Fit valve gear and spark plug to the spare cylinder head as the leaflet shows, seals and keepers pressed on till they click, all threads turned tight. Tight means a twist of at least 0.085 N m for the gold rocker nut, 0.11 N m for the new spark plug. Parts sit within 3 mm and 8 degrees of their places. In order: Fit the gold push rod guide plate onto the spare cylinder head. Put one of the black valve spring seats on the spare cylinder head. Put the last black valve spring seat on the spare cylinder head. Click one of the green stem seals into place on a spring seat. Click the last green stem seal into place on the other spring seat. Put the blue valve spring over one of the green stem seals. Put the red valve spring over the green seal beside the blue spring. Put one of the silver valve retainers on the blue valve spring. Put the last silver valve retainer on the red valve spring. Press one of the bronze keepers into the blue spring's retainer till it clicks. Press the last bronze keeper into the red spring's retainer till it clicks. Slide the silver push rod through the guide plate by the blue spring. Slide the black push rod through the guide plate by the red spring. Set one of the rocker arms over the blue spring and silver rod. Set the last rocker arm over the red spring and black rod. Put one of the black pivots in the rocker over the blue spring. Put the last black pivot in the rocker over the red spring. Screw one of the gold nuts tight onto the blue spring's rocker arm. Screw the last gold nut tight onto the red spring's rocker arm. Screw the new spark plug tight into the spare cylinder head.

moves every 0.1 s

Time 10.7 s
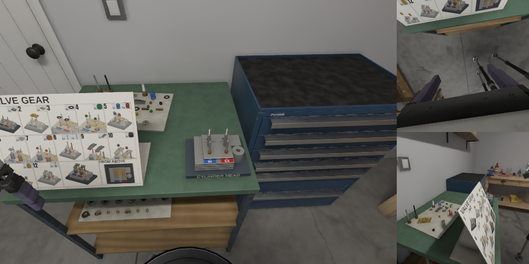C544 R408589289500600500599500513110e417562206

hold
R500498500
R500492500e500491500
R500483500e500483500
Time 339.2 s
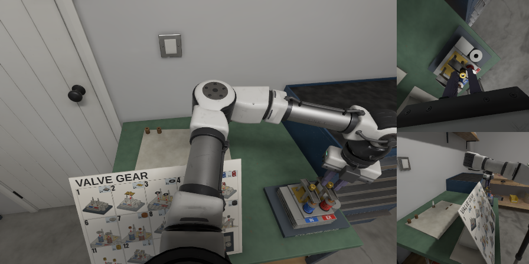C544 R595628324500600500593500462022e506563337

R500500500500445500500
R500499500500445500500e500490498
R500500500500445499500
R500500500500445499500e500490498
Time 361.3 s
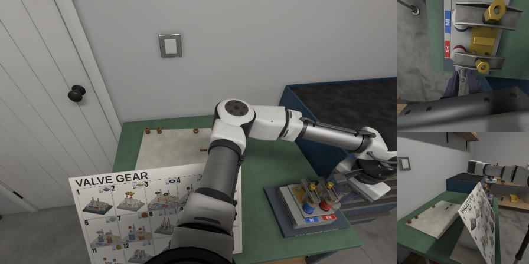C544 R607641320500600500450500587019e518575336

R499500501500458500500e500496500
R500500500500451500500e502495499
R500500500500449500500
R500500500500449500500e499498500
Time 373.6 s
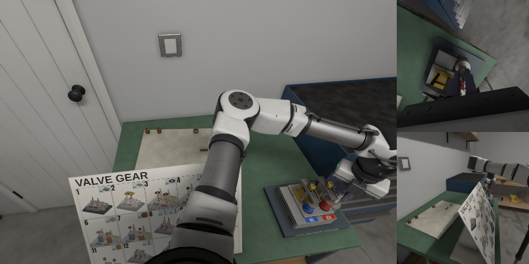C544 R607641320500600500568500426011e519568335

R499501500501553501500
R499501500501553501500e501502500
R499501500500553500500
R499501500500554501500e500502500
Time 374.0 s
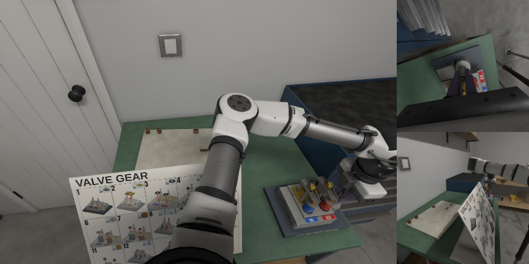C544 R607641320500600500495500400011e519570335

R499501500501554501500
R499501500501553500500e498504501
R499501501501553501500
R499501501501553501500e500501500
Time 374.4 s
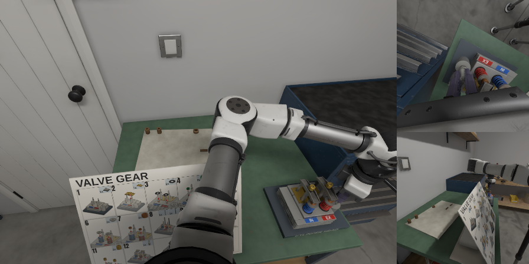C544 R607641320500600500425500434011e519573335

R499501501501553500500
R499501501501554501500e500501500
R499501501501554501500
R499501501501553500500e501502500
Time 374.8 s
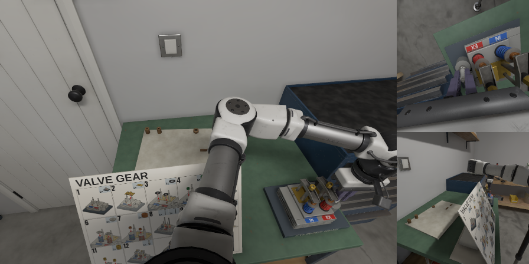C544 R607641320500600499400500509011e519573336

R499501501501553500500
R499501501501553500500e500499500
R500501501501553500500
R500501501501548500500
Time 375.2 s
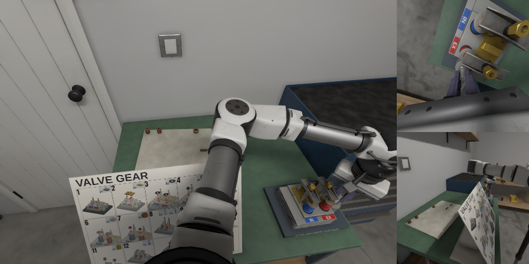C544 R607641320500600500436500577011e519574336

R500501501501540500500e500501500
R500501501501527500510
R500501501501512500508
hold
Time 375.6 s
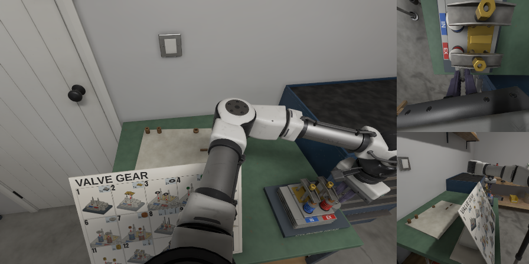C544 R607641320500600500464500593011e519574336

hold
hold
hold
hold
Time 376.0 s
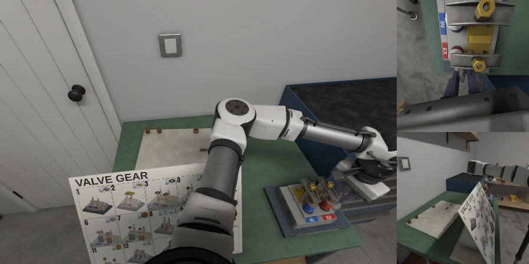C544 R607641320500600500463500593019e519574336

hold
hold
R500500500500498500500
R500500500500486500500
R500500500500471500500e500499500
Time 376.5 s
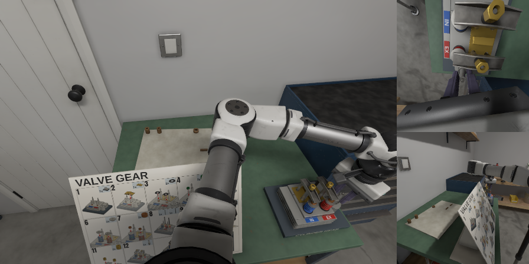C544 R607641320500600500456500590019e519574336

R500500500500458499500
R500500500500451499500e499496500
R500500500500449500500
R500499500500449500500e500498500
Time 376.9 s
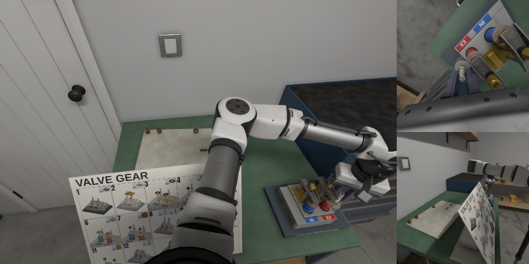C544 R607641320500600500405500532019e519573335

R500500499500448499500e499496500
R500500500500448499500
R500500500499448500500e502498499
R500500500499448500500
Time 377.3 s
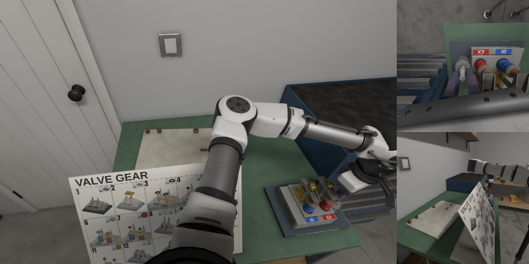C544 R607640320500600500410500456019e519572335

R500500500500449500500e499496500
R500500500500449500500
R500500500500448500500e500497500
R500501500500448500500
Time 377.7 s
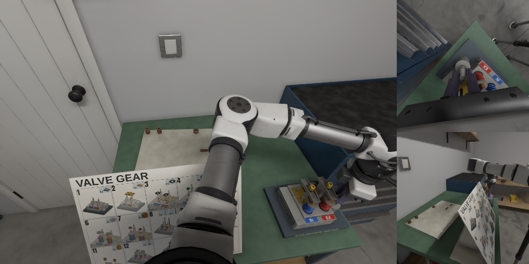C544 R607642320500600500466500406019e519572335

R500500500500448499500e501494499
R500500500500448499500
R500499500500449500500
R500499500500449500500e502494499
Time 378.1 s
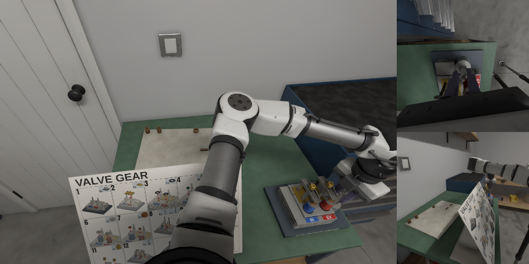C544 R607641320500600500541500409019e519570335

R500500500500448500500
R500500500500448499500e499496500
R500500500499448499500
R500500500500449500500e501494499
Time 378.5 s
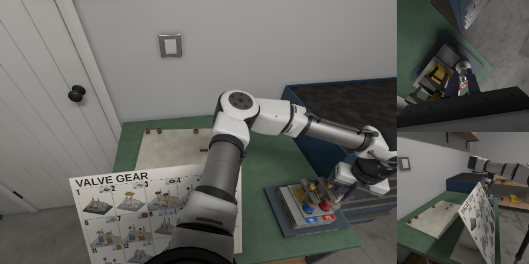C544 R607641320500600500593500464019e519569335

R500500500500449500500
R500500500500448499500e501494499
R500500500500448499500
R500500500500449499500e500494499
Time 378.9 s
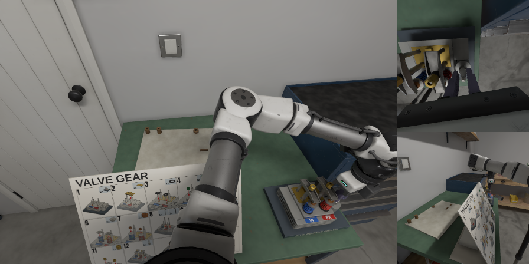C544 R607641320500600500592500540019e520566334

R500500500499449500500
R500500500499452500500e502492498
R500500500500469500500
hold
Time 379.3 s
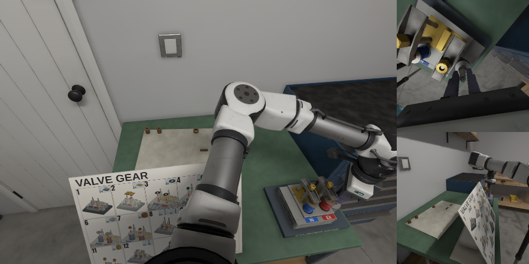C544 R607641320500600500557500582019e520563334

hold
hold
R500500500500500500481
hold
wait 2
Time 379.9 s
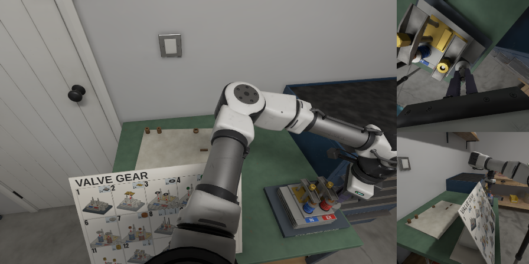C544 R607641320500600500557500582011e520563334

hold
hold
R500500500500508500500
R500500500500523500500
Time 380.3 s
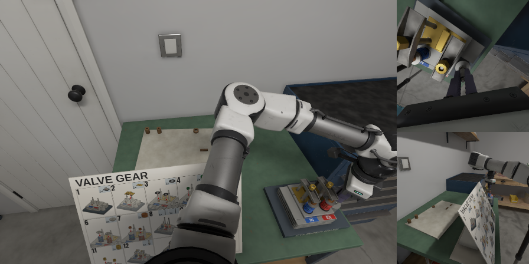C544 R607641320500600500560500580010e520563334

R500500500500537500500
R500500500500547500500e500505501
R500500500500552500500
R500500500500553500500e499504501
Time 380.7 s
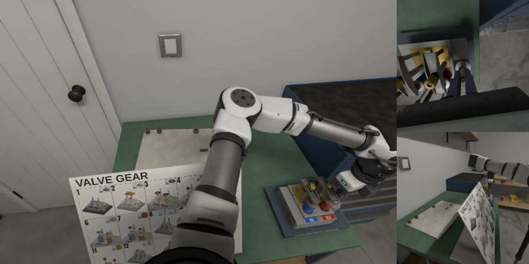C544 R607641320500600500596500527010e519566335

R500500500500553500500
R500500500500553500500e499505501
R499500500500553501500
R499500500501554501500e501503500
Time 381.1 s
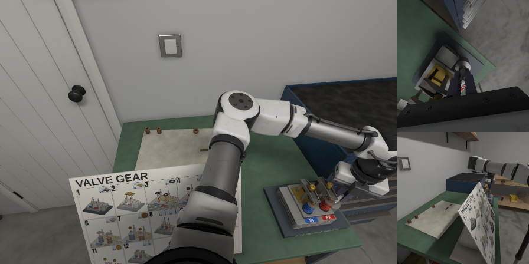C544 R607641320500600500581500441010e519569335

R499500500500554500500
R499500500500553501500e501503500
R499500500501553501500
R499500500501553500500e500501500
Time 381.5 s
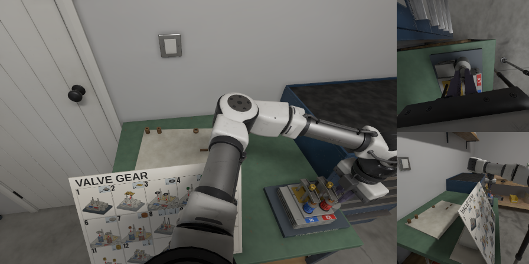C544 R607641320500600500514500401010e519570335

R499500500501553501500
R499500500501553501500e501502500
R499500501501554501500
R499500501501554501500e501501500
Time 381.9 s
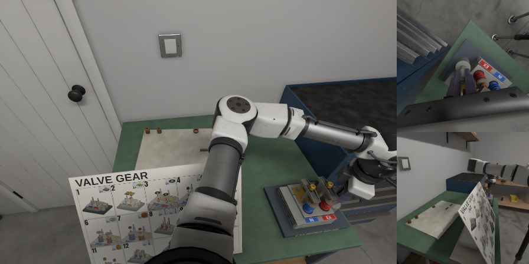C544 R607641320500600499439500421010e519572335

R499500501501553501500
R499500501501553501500e500501500
R499500501501553500500
R499500501501553500500e500500500
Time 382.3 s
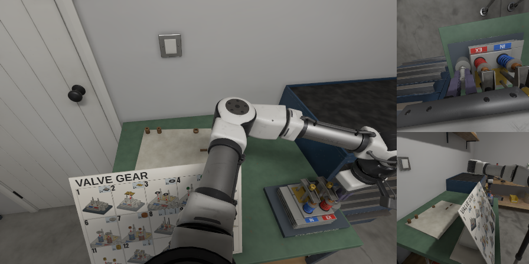C544 R607641320500600499401500488010e518574336

R499500501501553500500
R499500501501554500500e500499500
R500500501501554500500
R500500501501553500500
